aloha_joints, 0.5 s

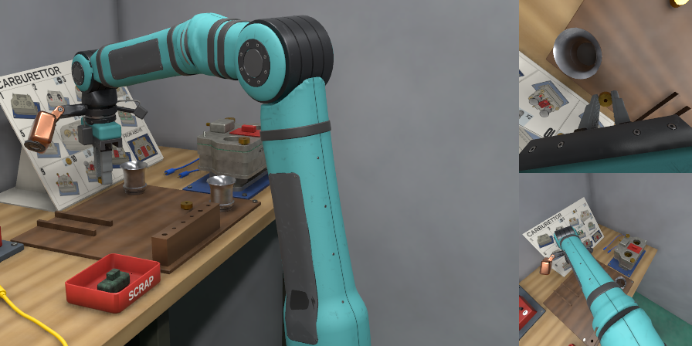R joints -8 7 96 0 76 -80, 724 95 53, 0 0 -100, -100 3 0, 22. Camera -736 672 539, 80 -53 -30, -55 -83 0
[-0.142, 0.130, 1.680, 0.000, 1.324, -1.403, 0.20]

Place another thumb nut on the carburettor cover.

[-0.012, 0.103, 1.530, 0.001, 1.505, -2.088, 0.00]
